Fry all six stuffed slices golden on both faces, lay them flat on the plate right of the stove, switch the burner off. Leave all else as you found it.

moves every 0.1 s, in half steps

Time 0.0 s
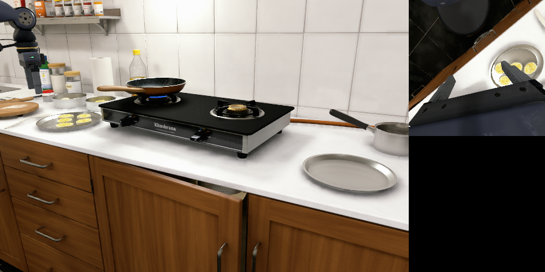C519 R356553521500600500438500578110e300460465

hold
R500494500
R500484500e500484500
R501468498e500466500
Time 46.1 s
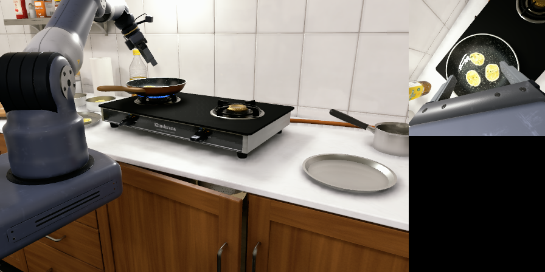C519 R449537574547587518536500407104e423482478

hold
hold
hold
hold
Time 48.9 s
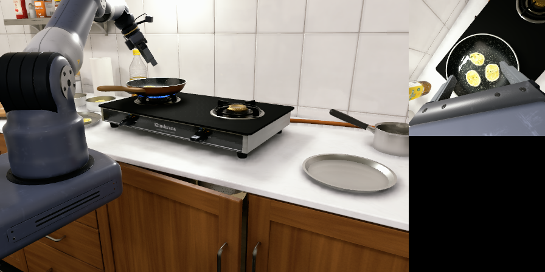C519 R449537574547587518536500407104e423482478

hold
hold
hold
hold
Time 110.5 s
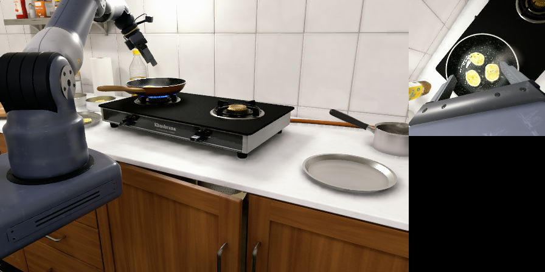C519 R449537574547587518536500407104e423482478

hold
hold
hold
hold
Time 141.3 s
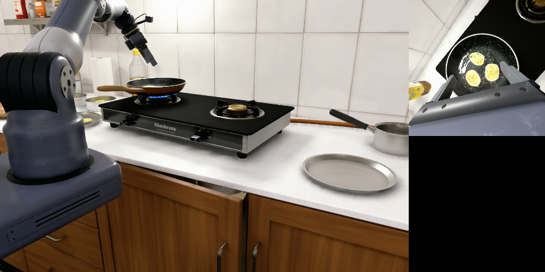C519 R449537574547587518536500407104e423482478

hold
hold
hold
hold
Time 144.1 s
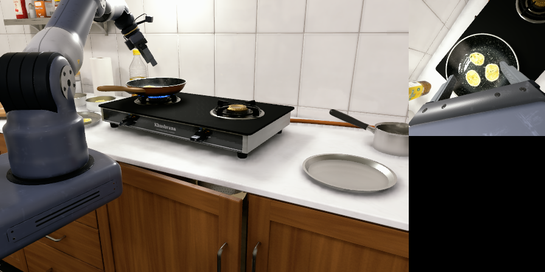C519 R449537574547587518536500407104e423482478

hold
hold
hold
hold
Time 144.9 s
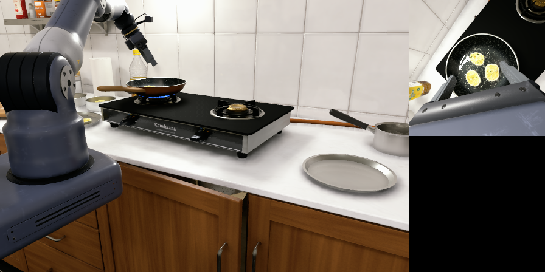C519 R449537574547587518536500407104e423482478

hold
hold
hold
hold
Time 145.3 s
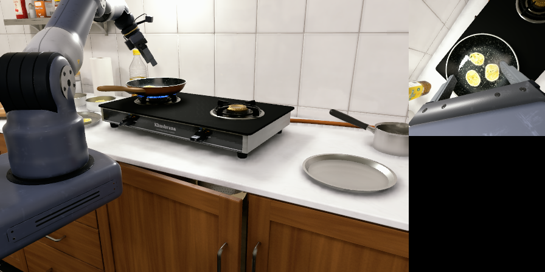C519 R449537574547587518536500407104e423482478

hold
hold
hold
hold
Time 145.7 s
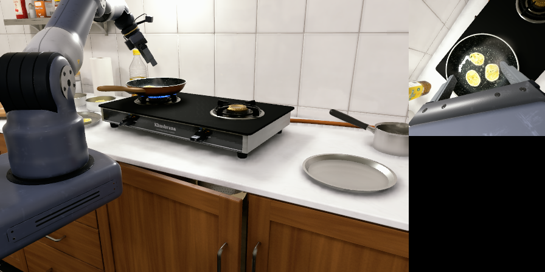C519 R449537574547587518536500407104e423482478

hold
hold
hold
hold
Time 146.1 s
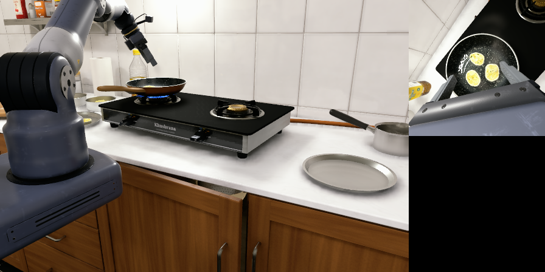C519 R449537574547587518536500407104e423482478

hold
hold
hold
hold
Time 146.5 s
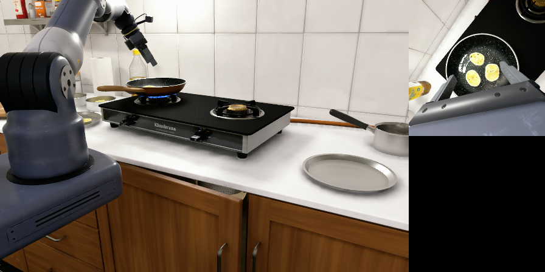C519 R449537574547587518536500407104e423482478

hold
hold
hold
hold
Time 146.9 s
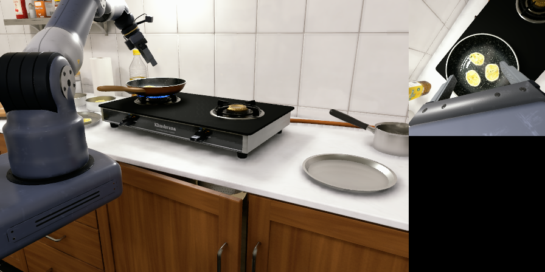C519 R449537574547587518536500407104e423482478

hold
hold
hold
hold
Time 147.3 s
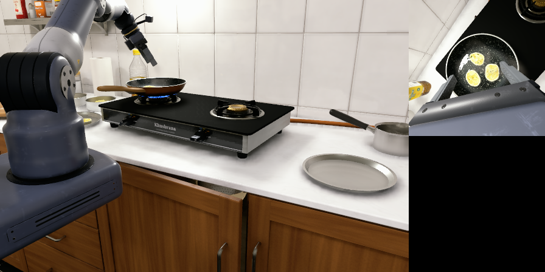C519 R449537574547587518536500407104e423482478

hold
hold
hold
hold
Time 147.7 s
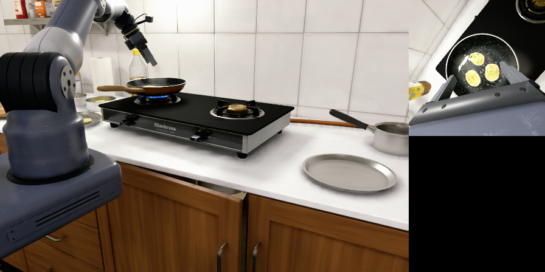C519 R449537574547587518536500407104e423482478

hold
hold
hold
hold
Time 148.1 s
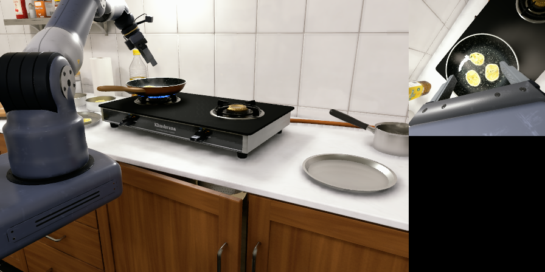C519 R449537574547587518536500407104e423482478

hold
hold
hold
hold
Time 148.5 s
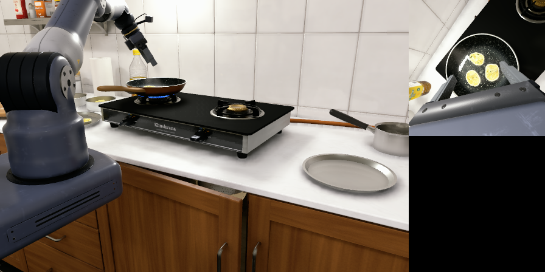C519 R449537574547587518536500407104e423482478

hold
hold
hold
hold
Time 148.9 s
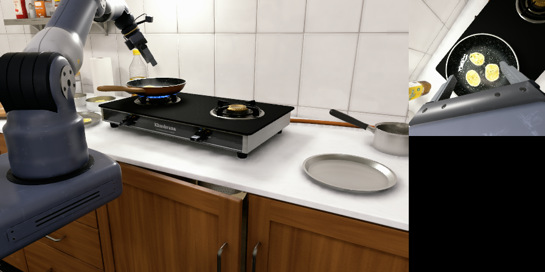C519 R449537574547587518536500407104e423482478

hold
hold
hold
hold
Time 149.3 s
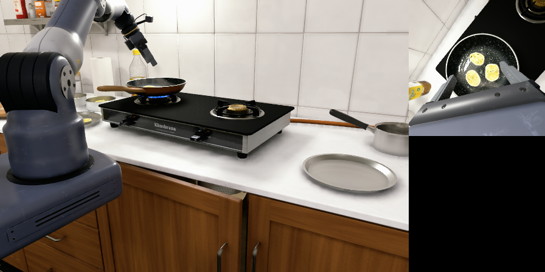C519 R449537574547587518536500407104e423482478

hold
hold
hold
hold
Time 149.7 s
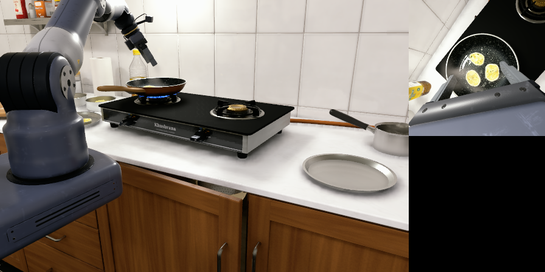C519 R449537574547587518536500407104e423482478

hold
hold
hold
hold
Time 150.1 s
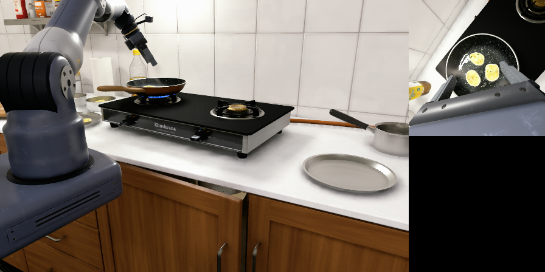C519 R449537574547587518536500407104e423482478

hold
hold
hold
hold
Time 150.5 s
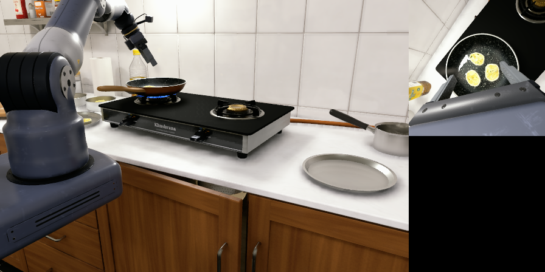C519 R449537574547587518536500407104e423482478

hold
hold
hold
hold
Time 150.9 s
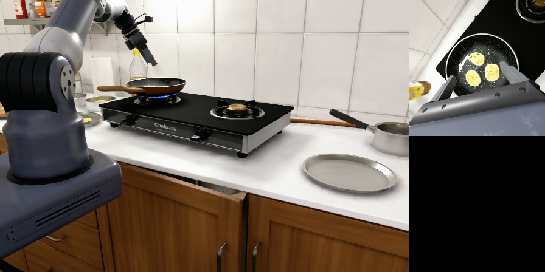C519 R449537574547587518536500407104e423482478

hold
hold
hold
hold
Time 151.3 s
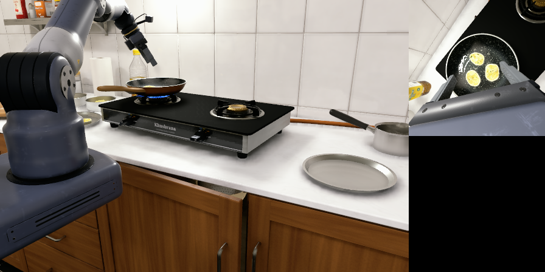C519 R449537574547587518536500407104e423482478

hold
hold
hold
hold
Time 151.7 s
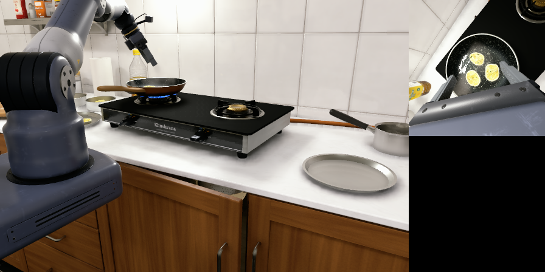C519 R449537574547587518536500407104e423482478

hold
hold
hold
hold
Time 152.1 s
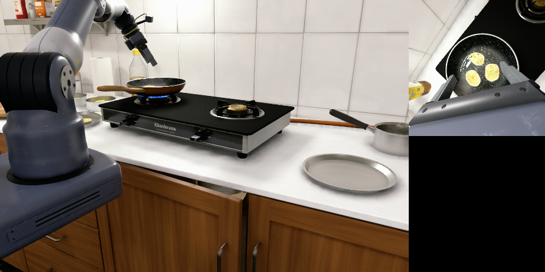C519 R449537574547587518536500407104e423482478

hold
hold
hold
hold
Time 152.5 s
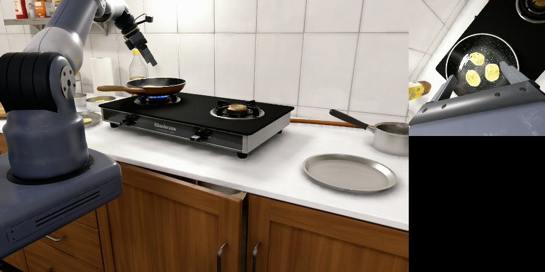C519 R449537574547587518536500407104e423482478

hold
hold
hold
hold
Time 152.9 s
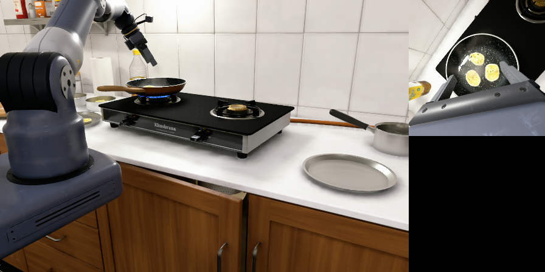C519 R449537574547587518536500407104e423482478

hold
hold
hold
hold
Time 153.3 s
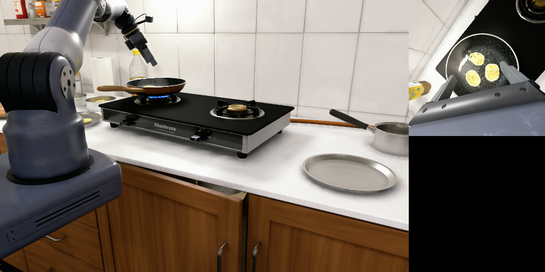C519 R449537574547587518536500407104e423482478

hold
hold
hold
hold
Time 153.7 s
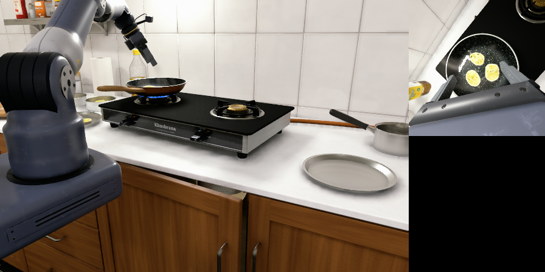C519 R449537574547587518536500407104e423482478

hold
hold
hold
hold
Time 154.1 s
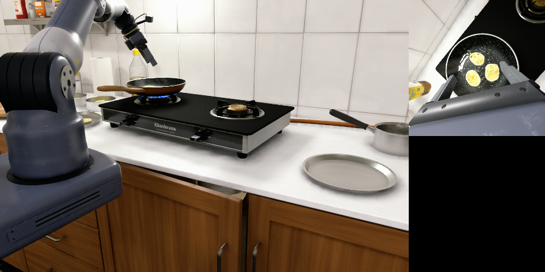C519 R449537574547587518536500407104e423482478

hold
hold
hold
hold
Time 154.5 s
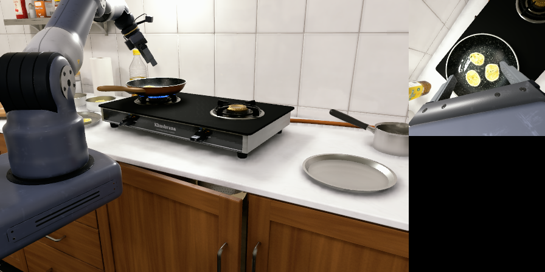C519 R449537574547587518536500407104e423482478

hold
hold
hold
hold
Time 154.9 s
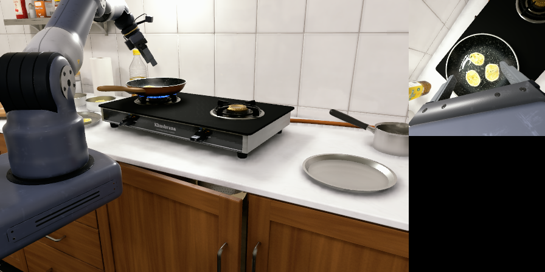C519 R449537574547587518536500407104e423482478

hold
hold
hold
hold
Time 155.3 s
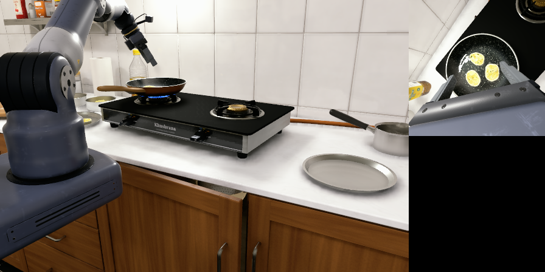C519 R449537574547587518536500407104e423482478

hold
hold
hold
hold
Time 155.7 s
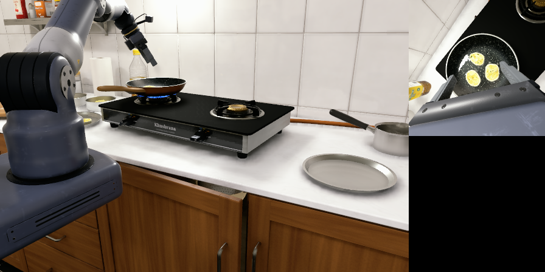C519 R449537574547587518536500407104e423482478

hold
hold
hold
hold
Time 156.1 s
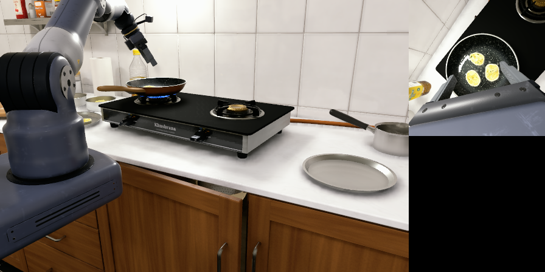C519 R449537574547587518536500407104e423482478

hold
hold
hold
hold
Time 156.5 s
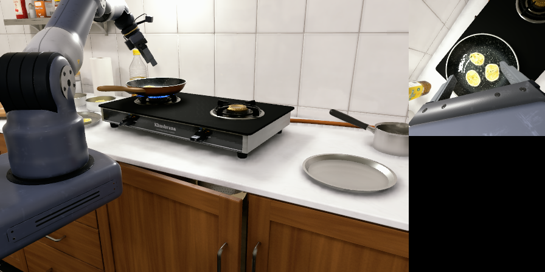C519 R449537574547587518536500407104e423482478

hold
hold
hold
hold
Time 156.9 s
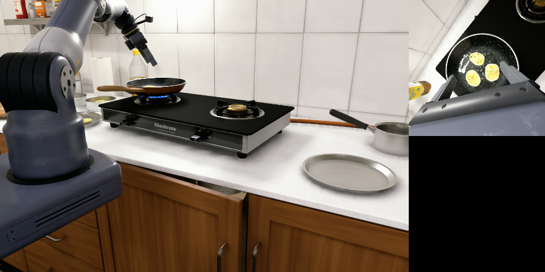C519 R449537574547587518536500407104e423482478

hold
hold
hold
hold
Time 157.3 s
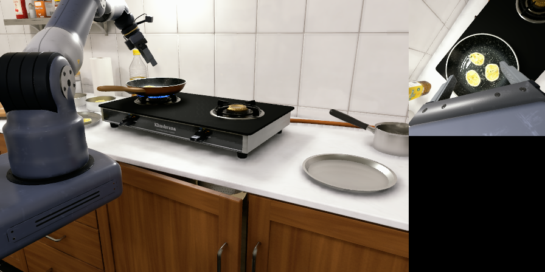C519 R449537574547587518536500407104e423482478

hold
hold
hold
hold
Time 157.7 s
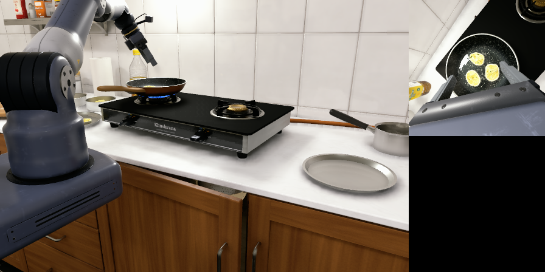C519 R449537574547587518536500407104e423482478

hold
hold
hold
hold
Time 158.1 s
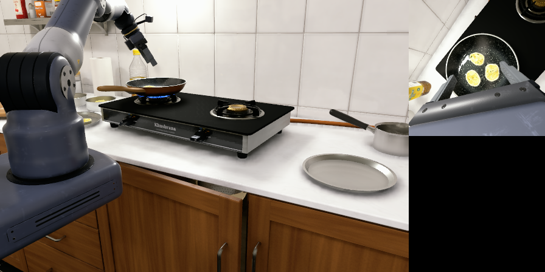C519 R449537574547587518536500407104e423482478

hold
hold
hold
hold
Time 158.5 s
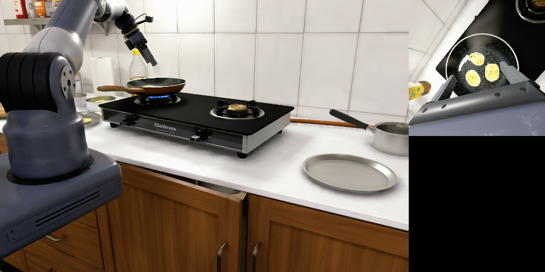C519 R449537574547587518536500407104e423482478

hold
hold
hold
hold
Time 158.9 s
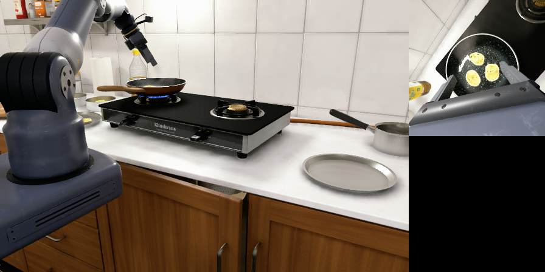C519 R449537574547587518536500407104e423482478

hold
hold
hold
hold
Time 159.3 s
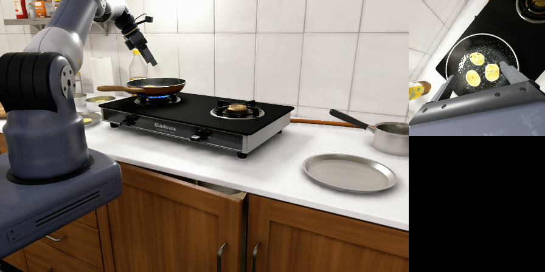C519 R449537574547587518536500407104e423482478

hold
hold
hold
hold
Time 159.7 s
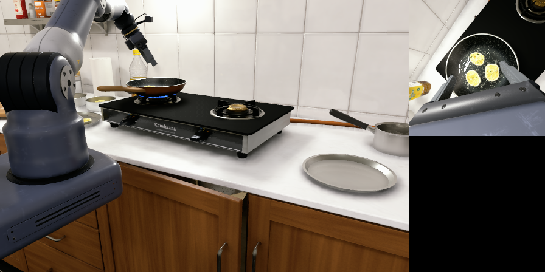C519 R449537574547587518536500407104e423482478

hold
hold
hold
hold
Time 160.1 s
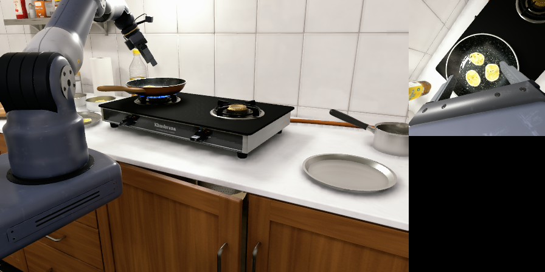C519 R449537574547587518536500407104e423482478

hold
hold
hold
hold
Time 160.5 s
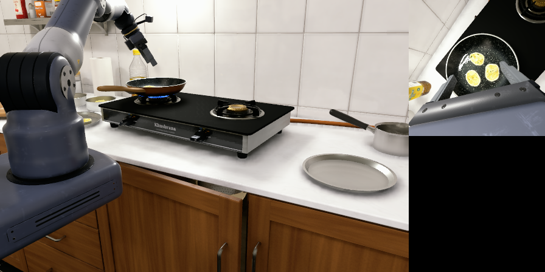C519 R449537574547587518536500407104e423482478

hold
hold
hold
hold
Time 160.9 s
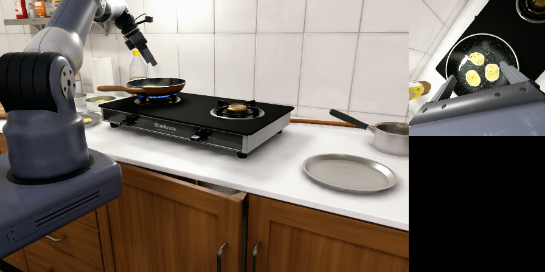C519 R449537574547587518536500407104e423482478

hold
hold
hold
hold
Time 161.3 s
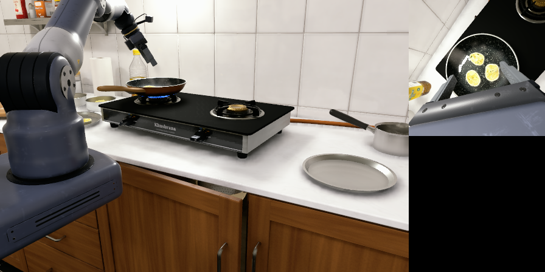C519 R449537574547587518536500407104e423482478

hold
hold
hold
hold
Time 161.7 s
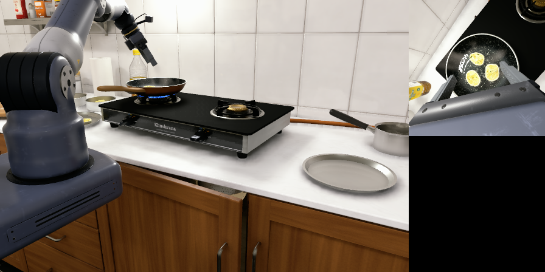C519 R449537574547587518536500407104e423482478

hold
hold
hold
hold
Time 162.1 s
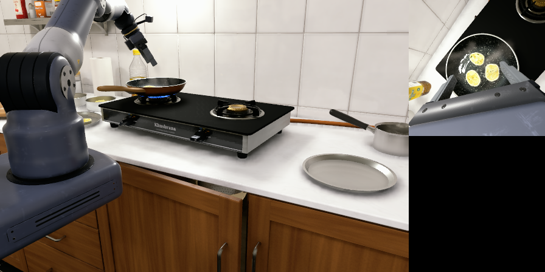C519 R449537574547587518536500407104e423482478

hold
hold
hold
hold
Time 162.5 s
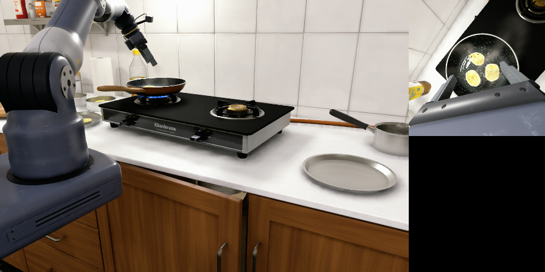C519 R449537574547587518536500407104e423482478

hold
hold
hold
hold
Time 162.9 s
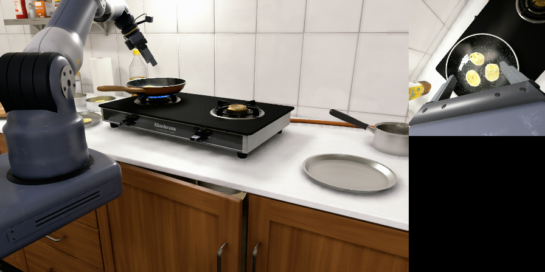C519 R449537574547587518536500407104e423482478

hold
hold
hold
hold
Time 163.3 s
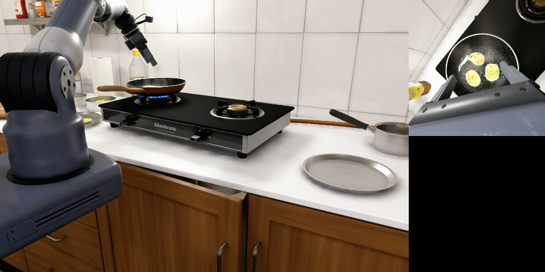C519 R449537574547587518536500407104e423482478

hold
hold
hold
hold
